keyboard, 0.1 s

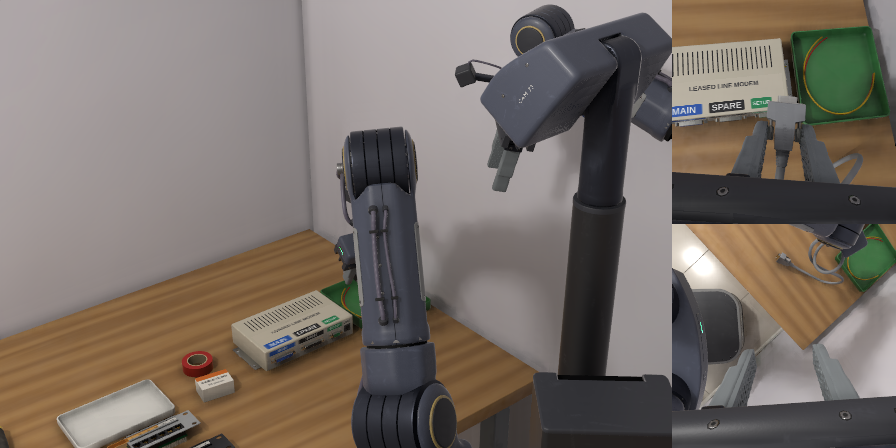R 221 564 1263, -20 97 16, 3 -16 99, 52. L 10 862 1486, -22 85 48, 91 0 42, 29. Camera 1030, -2 45 89, 100 4 0

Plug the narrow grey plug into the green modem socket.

L> a1 f22 s6 q2 x29
